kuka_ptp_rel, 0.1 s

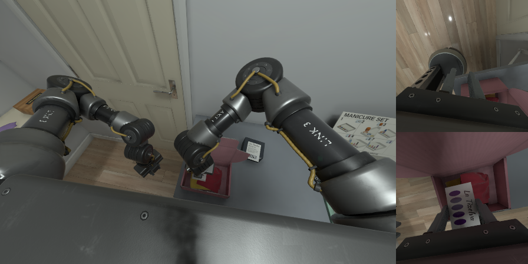R joints 91 -20 -121 116 -70 -20 49, 319 26 176, 19 -2 -98, -6 -100 1, 61. L joints 78 35 -120 137 -70 -33 69, 294 246 145, 0 0 -100, 86 -50 0, 28. Torso joints 899. Base. Head 8 56. Camera 120 11 782, 55 8 -83, 14 -99 0

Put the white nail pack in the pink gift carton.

R: PTP_REL {A1 -4.21, A2 0.21, A3 -1.37, A4 -3.50, A5 -1.10, A6 -3.31, A7 -2.01}
R: GRIP(53.1)
L: PTP_REL {A1 -0.09, A2 0.00, A3 0.00, A4 -0.11, A5 0.04, A6 -0.05, A7 -0.10}
